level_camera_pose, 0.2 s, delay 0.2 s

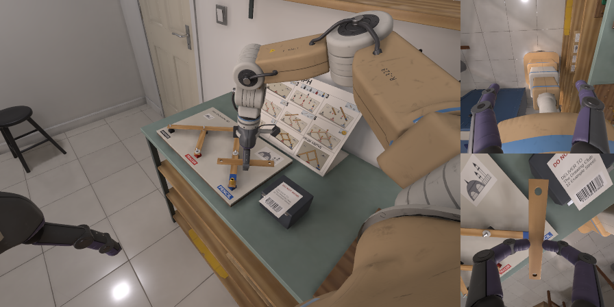R 48 495 500, -1 100 0, -7 0 -100, 18, tips 0 -19 131, 0 15 131. L -210 286 87, 0 100 -1, 76 0 65, 126, tips 0 75 146, 0 -74 147. Base. Head -40 42. Camera 636, 0 67 74, 100 0 0
R512624375499600500493500400018t500500500i500500500 L448571272500600499576500565126t500500500i500500500 B500500500 E500500

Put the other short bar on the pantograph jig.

R512624375499600500493500400003t500505497i500492495 B566501500
